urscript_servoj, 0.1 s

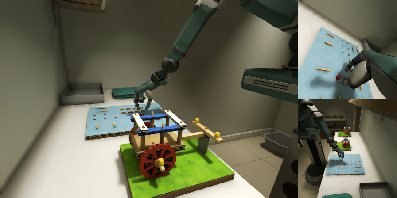R joints -61 51 101 -9 0, 337 532 71, 0 0 -100, 48 87 0, 12, tips 15 28 124, 15 66 125, 7 44 74. Torso joints 708. Base. Camera -305 714 326, 90 -30 -30, -30 -95 5
servoj([-1.0651, 0.8923, 1.7622, -0.1553, 0.0000])
rq_move(224)
set_thumb([0.015, 0.028, 0.124])
set_index([0.015, 0.066, 0.125])
set_middle([0.007, 0.044, 0.074])
set_torso([0.708])
set_base([0.000, 0.000, 0.0000])

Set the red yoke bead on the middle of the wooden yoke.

servoj([-1.0618, 0.9049, 1.7564, -0.1612, 0.0008])
rq_move(226)
set_thumb([0.015, 0.027, 0.125])
set_index([0.015, 0.066, 0.126])
set_base([0.000, 0.000, -0.0001])
